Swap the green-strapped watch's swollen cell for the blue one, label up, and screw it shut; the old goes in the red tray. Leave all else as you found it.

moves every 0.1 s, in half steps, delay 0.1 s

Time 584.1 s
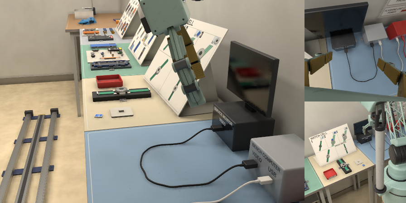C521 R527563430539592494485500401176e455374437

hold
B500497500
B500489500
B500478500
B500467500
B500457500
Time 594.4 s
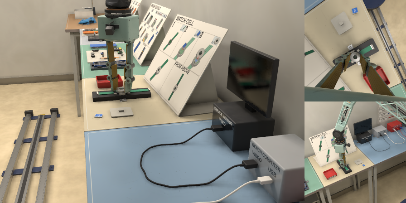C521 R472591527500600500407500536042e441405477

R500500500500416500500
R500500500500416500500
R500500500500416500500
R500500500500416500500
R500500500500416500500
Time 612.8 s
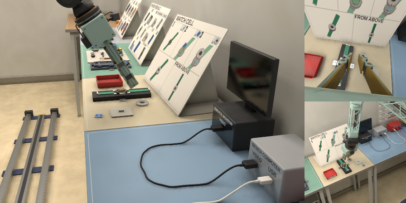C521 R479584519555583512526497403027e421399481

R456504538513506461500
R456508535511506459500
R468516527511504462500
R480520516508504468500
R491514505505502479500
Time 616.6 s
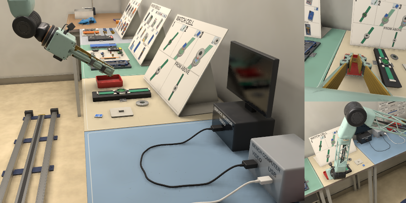C521 R455588564582555516520499402019e384430511

hold
R501522499
R500538500
R501542501
R500528500501500499510
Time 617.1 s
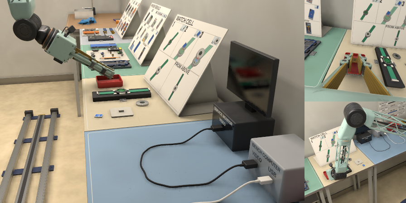C521 R455592564581556517521500402019e384432513

R499512499500500500509
hold
hold
R501502501
hold
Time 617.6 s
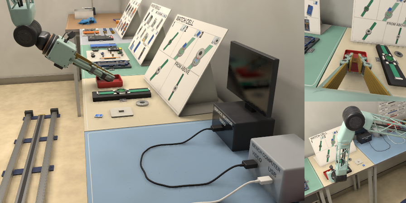C521 R455595564582555517521500402019e384436514

hold
R500500500
hold
hold
hold
R501470499
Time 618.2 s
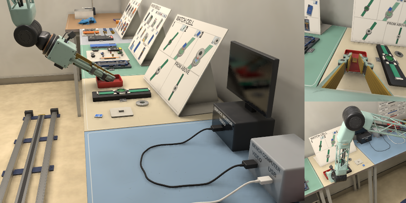C521 R455595564581555517521500402028e384436514

R500440492500500503500
R500424462501502516500
R503436429500504527500
R508462400499506534500
R507490387497508538500
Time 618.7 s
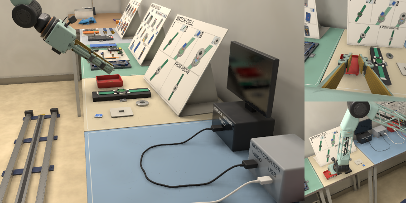C521 R455581555575564517520503402028e387419505

R509504383496510539500
R507504381496510542500
R504504384494510544500
R506504386493512545500
R507504387491512546500
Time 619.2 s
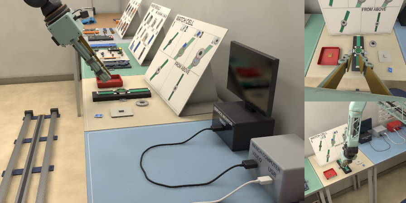C521 R456582523548587512510507401028e407395482

R507504387491512544500
R505506403493510537500
R503506421493508531500
R502508435493506525500
R502508443494506520500
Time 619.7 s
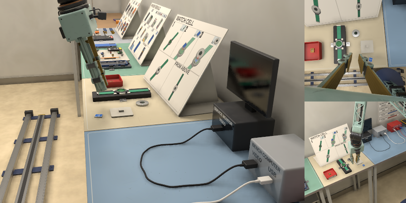C521 R458582502524597506502505400028e422387468

R500508450495504515500
R500508456497504514500
R500508456498504513500
R499510460497504511500
R500512462497502511500
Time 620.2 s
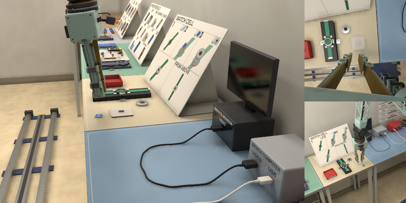C521 R458583490512599503498503400028e431385461

R501520469497502511500
R501528472497504511500
R499536482497504511500
R500544489497502511500
R500534494
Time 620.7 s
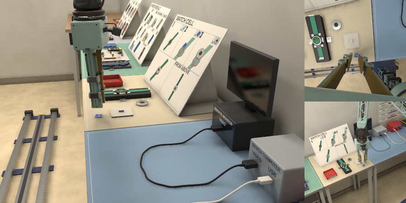C521 R458590483501600501495501400028e442391461

hold
R499500499500500500500
hold
hold
hold
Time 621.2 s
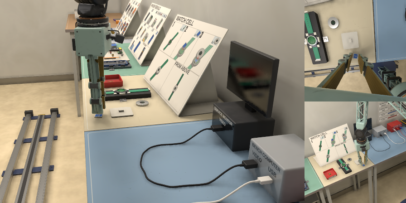C521 R458593483500600500495500400028e443393463

hold
R499512499
R496522496
R497524497
R499516499
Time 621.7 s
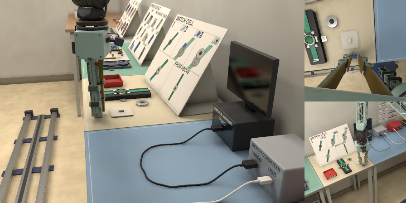C521 R458596482500600500495500400028e444394464

hold
hold
R500500500
R500500500500500500488
hold
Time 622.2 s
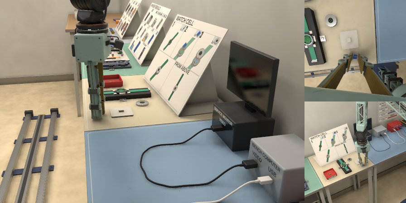C521 R458597482500600500495500400028e445396465

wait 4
R500500500500500500496
hold
hold
R500480500500508500500
R500460503500518500500
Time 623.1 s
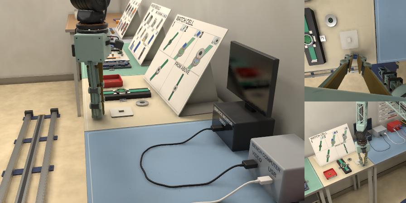C521 R457597482500600500494500400019e445395464

R503446509500540500500
R506452519500562500500
R509464527499572501500
R510476534499574501500
R513490540500574500500
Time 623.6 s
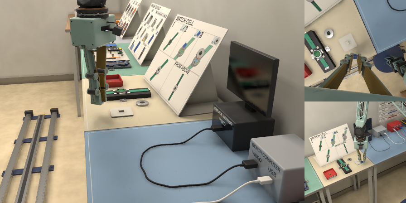C521 R459585486500600500450500414018e439388459

R513496543500574500500
R514500544501574499500
R514500544503574500500
R514500544503574500500
R513500543503574500500
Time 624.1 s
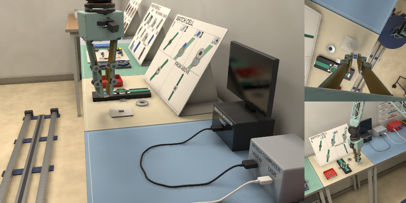C521 R462584496500600499409500458018e439389462

R513500543501574499500
R513500543501574499500
R513500543501574499500
R514500544501574499500
R514500544501574499500
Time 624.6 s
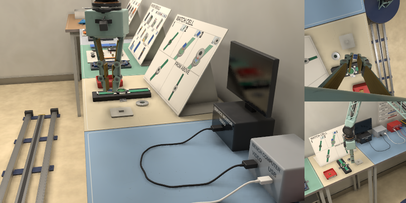C521 R465584507500600499403500524018e439393466

R515502546501574499500
R515502549503574500500
R516502553503574500500
R516506553503574500500
R515514552501572499500
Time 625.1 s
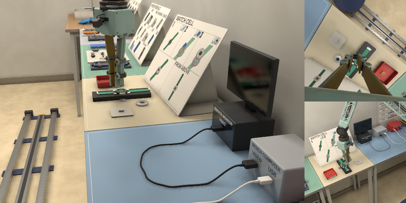C521 R470584521500600499445500583018e439399472

R510524537501556499500
R505526520501538499500
R503520506504518499500
hold
hold
